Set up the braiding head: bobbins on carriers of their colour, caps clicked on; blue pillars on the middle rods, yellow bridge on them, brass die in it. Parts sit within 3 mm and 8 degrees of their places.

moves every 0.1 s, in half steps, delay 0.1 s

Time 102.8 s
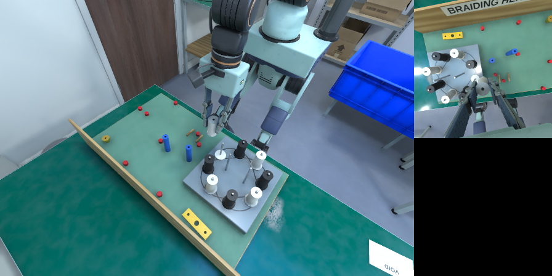C553 R514603332495600492415500553029e545464385

R525524487
R509522495
R498516501
R498510501
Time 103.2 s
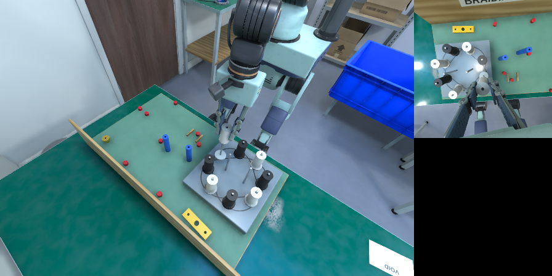C553 R521607329495600492413500549029e546466381

hold
hold
hold
R498506501
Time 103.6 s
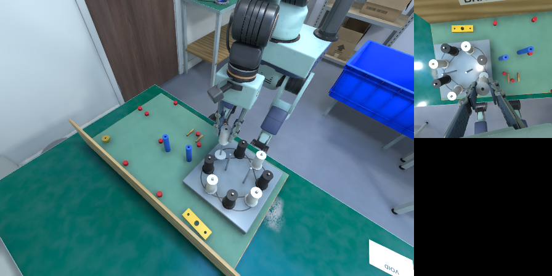C553 R521608329495600492413500549029e546467381

R498514501499500498500
R500518500
R500522500
R500538500
